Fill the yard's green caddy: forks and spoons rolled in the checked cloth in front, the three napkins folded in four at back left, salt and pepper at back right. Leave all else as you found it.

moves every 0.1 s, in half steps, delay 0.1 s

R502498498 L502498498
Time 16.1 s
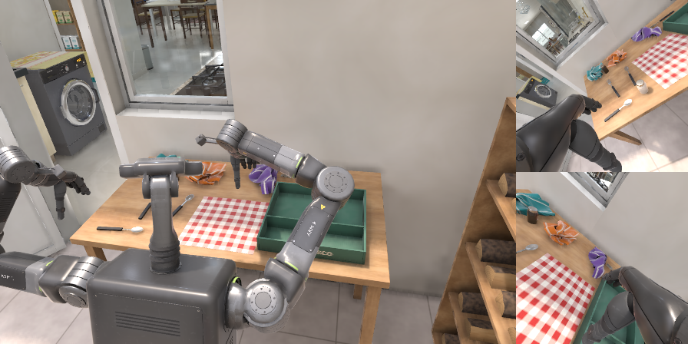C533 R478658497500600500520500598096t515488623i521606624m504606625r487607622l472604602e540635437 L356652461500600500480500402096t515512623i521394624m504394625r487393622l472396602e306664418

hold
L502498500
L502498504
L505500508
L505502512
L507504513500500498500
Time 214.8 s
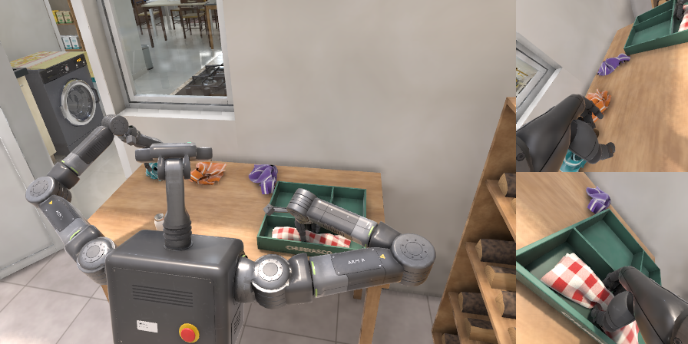C533 R526706471508599490516509598034t515523624i521571625m504573625r487571622l473573609e580662401 L395670540500600500416500445032t515486624i515421625m506456574r491460566l479461559e331652472

R500494498m500505501
R500492498t500497500i500503500m499506501r500503500l500503500
R500488498t500496500
R500488498t501494500i500503500m499504500r500503500l500503500
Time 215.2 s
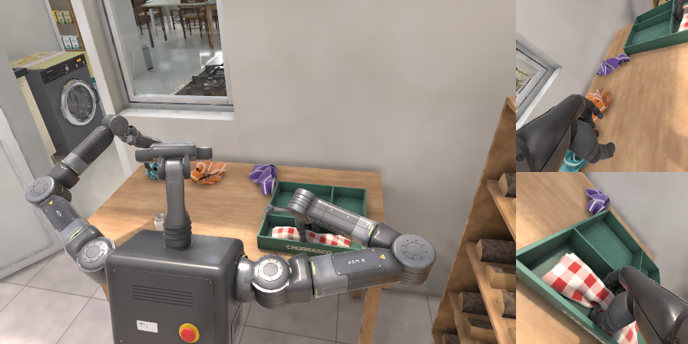C533 R526705471508599490516509598039t515522624i521574625m504579626r487574622l473576609e580662401 L395670540500600500416500445032t515486624i515421625m506456574r491460566l479461559e331652472

R500488498t501494500m501500500
R500490496t501492501i500503501m501498500r500503500l500503500
R500490496t500492501
R500490496t500490500i500503500m500499500r500503500l500503500
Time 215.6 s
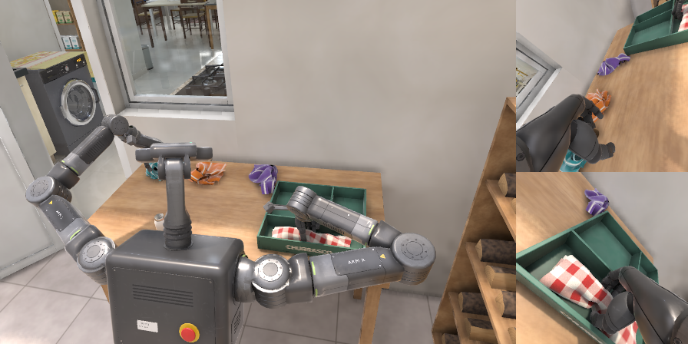C533 R527703471508599490516509598045t515518624i521577626m504579626r487577622l473580609e580661401 L395670540500600500416500445032t515486624i515421625m506456574r491460566l479461559e331652472

R500490496t500492500
R500490496t500493500
hold
hold
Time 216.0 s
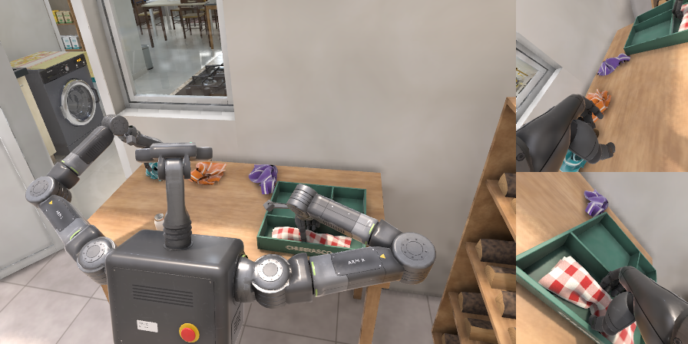C533 R527702471508599490516509598051t515513625i521579625m504579626r487580622l473582609e580661401 L395670540500600500416500445032t515486624i515421625m506456574r491460566l479461559e331652472

hold
R498486498
R498472498
R498456500t500497499
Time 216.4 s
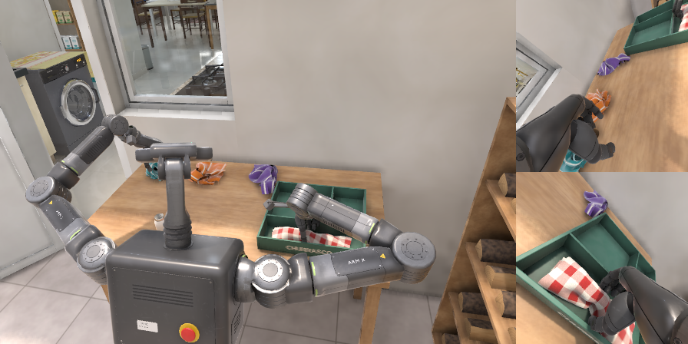C533 R527700471508599490516509598052t515512625i521579625m504579626r487580622l473582609e580661401 L396670540500600500416500445032t515486624i515421625m506456574r491460566l479461559e331652472

R498448504
R499440512t500502500
R500436518500498502500t500504500e496472522
R498434526504490504500
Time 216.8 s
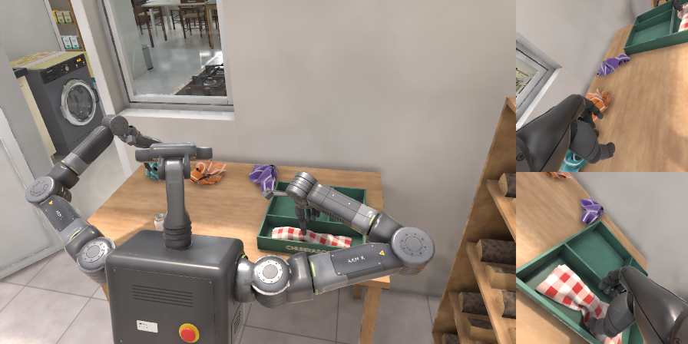C533 R526689473507599490516509598052t515512624i521579625m504579626r487580622l473582609e579657405 L395670540500600500416500445032t515486624i515421625m506456574r491460566l479461559e331652472

R499432530506480505500
R499438534509474507500
R497442538509472509500
R497450540509474507500
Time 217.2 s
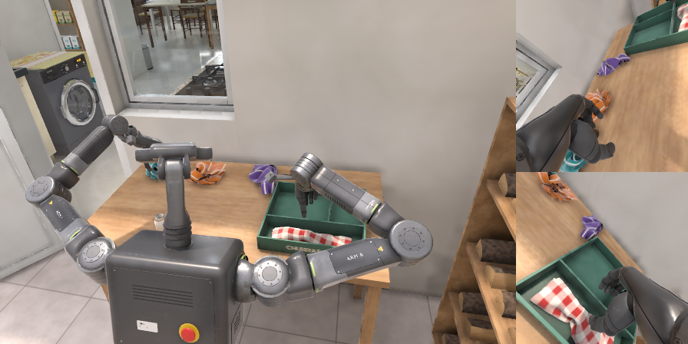C533 R526678479505600495503505600051t515514624i521579625m504579626r487580622l473582609e579654406 L395670540500600500416500445032t515486624i515421625m506456574r491460566l479461559e331652472

R497456538507476507500
R497466532506480505500
R498474526504486504500
R499484514504492502500
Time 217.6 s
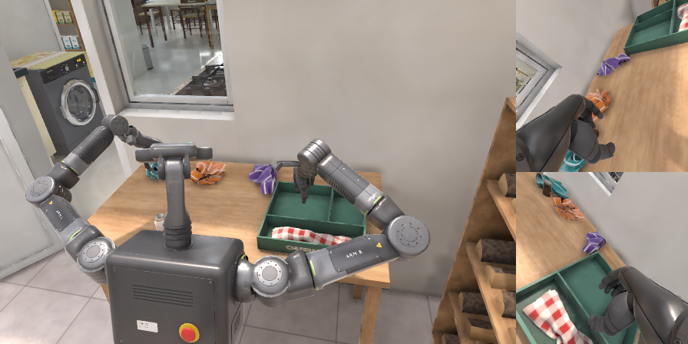C533 R525671486501600499488501599051t515514624i521579625m504579626r487580622l473582609e578653409 L395670540500600500416500445032t515486624i515421625m506456574r491460566l479461559e331652472

hold
R500498498
hold
hold
L514498497502498500500t500494500i500506500
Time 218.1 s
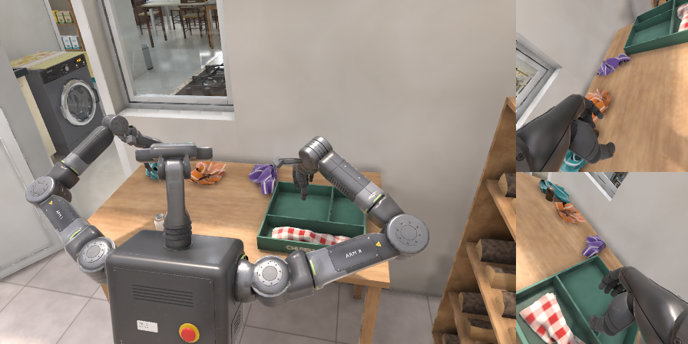C533 R525670488500600500485500599051t515514624i521579625m504579626r487580622l473582609e578653410 L395670540500600500416500445032t515486624i515421625m506456574r491460566l479461559e331652472

L530498495504494498500t500488500i500511500
L546500494506492496500t500488500i500512500
L552500494506492496500t500498500i500503500
L562502493506490496500t501489497i502512497m500500498r500499498l500500499
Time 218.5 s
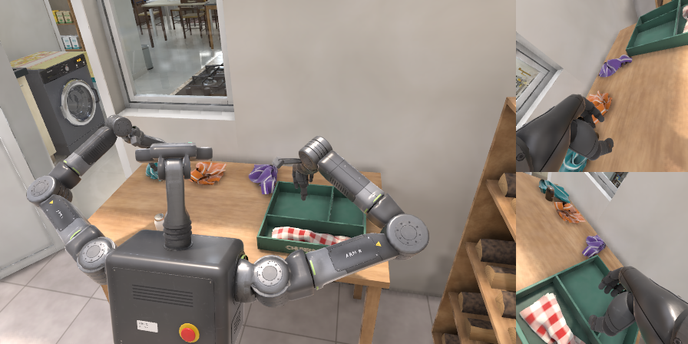C533 R525670488500600500486500599051t515514624i521579625m504579626r487580622l473582609e578653410 L401670540502600502419503442016t515475624i515431625m506456574r491460566l479461559e332652473

L570502492507488493500t500498500i500503500m500501500r499500500l500500501e517486513
L578504491507486493500t500498500e519488514
L582502491509486493500t500498500i500502500m500500501r500500501l501500500e526488520
L586508491509486493500t501484496i502516495m500500497r500499498l501499498e534492527
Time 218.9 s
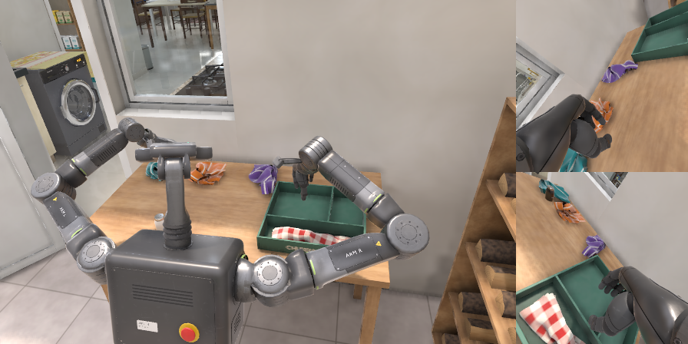C533 R525670488500600500486500599051t515514624i521579625m504579626r487580622l473582609e578653410 L415671539505600507424508436011t515472624i515435625m506457574r490460566l478461560e336650476

L592508492509484491500t500499500i500502500m500499500r500500501l501500500e536490527
L597510490511484491500t499505502i499494502r500500501l500500501e545486530
L597514490511482491500e551484532
L600516492511482491500
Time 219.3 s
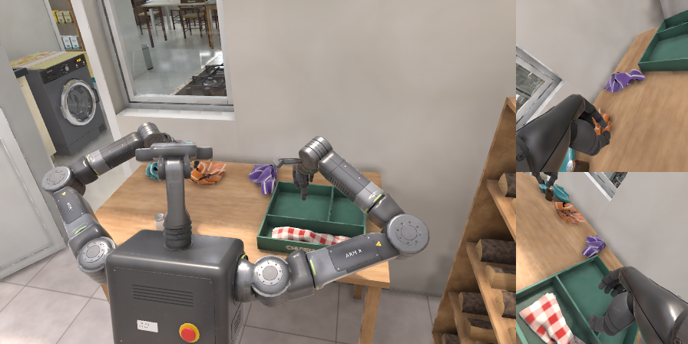C533 R525670488500600500486500599051t515514624i521579625m504579626r487580622l473582609e578653410 L433673538509599514431516429007t515469624i515438625m507456574r490460566l479461560e344647481

L600516494511482491500t500501500
L602520493511482491500
L600524496511482491500
L598528496511482491500
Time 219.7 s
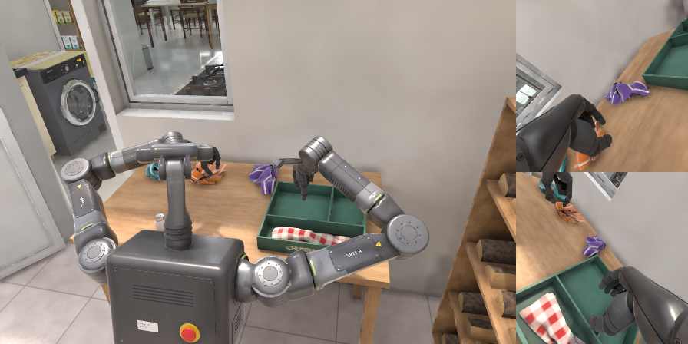C533 R525670488500600500486500599051t515514624i521579625m504579626r487580622l473582609e578653411 L450677537511597521440524424011t515472625i515435626m507456574r490460566l479461560e354646487

L594532498511482491500e591508532
L592534498511484491500e595510528
L588536501511484491500e592518524
L580538501509484491500e590526521
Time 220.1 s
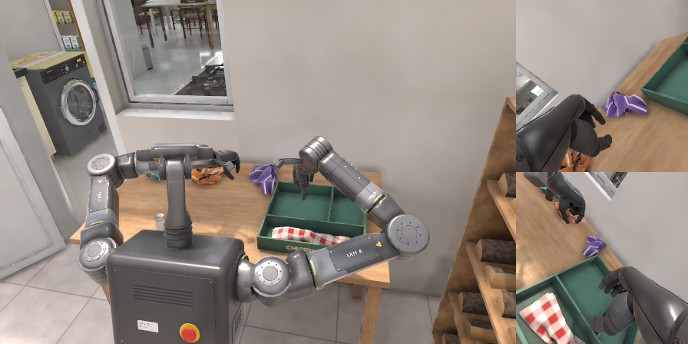C533 R525670488500600500486500599051t515514624i521579625m504579626r487580622l473582609e578653410 L471683538514594530452533419011t515472624i515435626m507456574r490460566l479461560e375647494

R498498500 L574540502509484491500e586526515
L567538504509486493500
L560538503509488493500
L550538504508488495500
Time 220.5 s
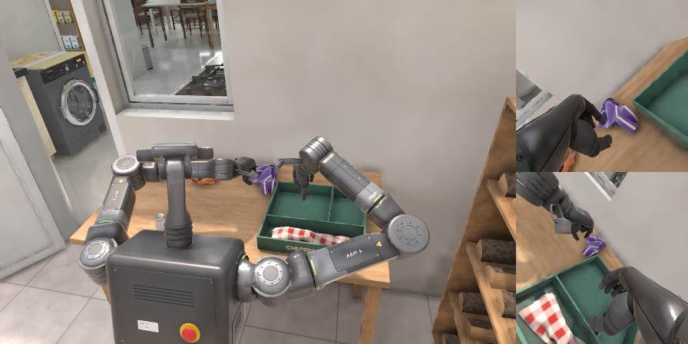C533 R525670488500600500486500599051t515514624i521579625m504579626r487580622l473582609e578653410 L485690539515592536461539417011t515472624i515435626m507456574r490460566l479461560e387651496

L545536504507490493500
L535532505506492496500
L526528504504494496500
L514514501504496498500
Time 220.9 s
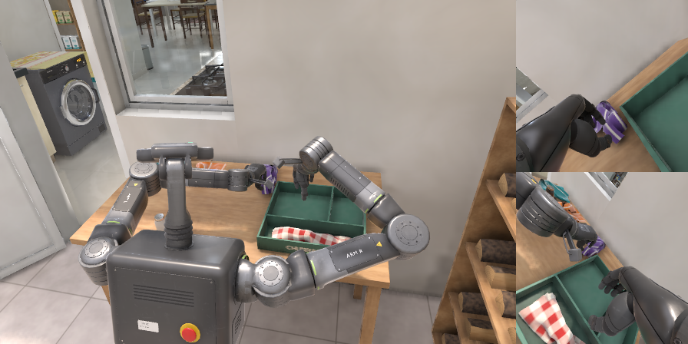C533 R525670488500600500486500599051t515514624i521579625m504579626r487580622l473582609e578653411 L494699540515590542468544416011t515472624i515435626m507456574r490460566l479461560e400658497

hold
L498498498
hold
hold
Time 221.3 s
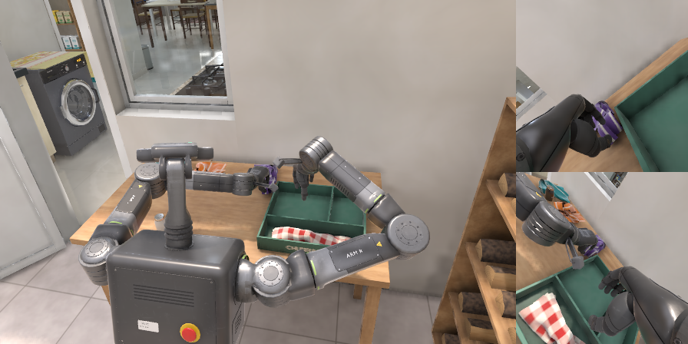C533 R525670488500600500486500599051t515514624i521579625m504579626r487580622l473582609e578653411 L496700541515589543470546416011t515472624i515435626m507456574r490460566l479461560e401659497

hold
hold
L496496500
hold
L496496500
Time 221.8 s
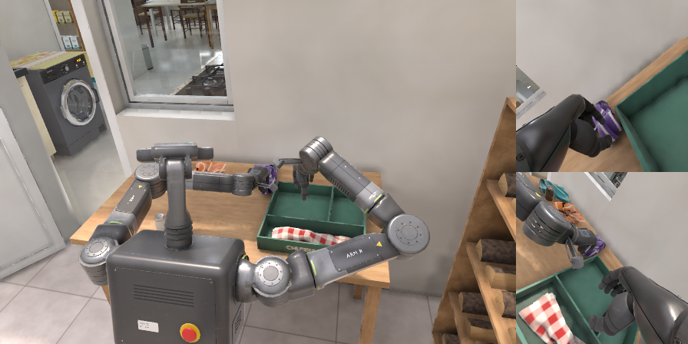C533 R525670488500600500486500599051t515514624i521579625m504579626r487580622l473582609e578653411 L496700541515589543470546416011t515472624i515435626m507456574r490460566l479461560e401659497

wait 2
L498502498e504498500
L498510500e504500500
L498516500
L496520502
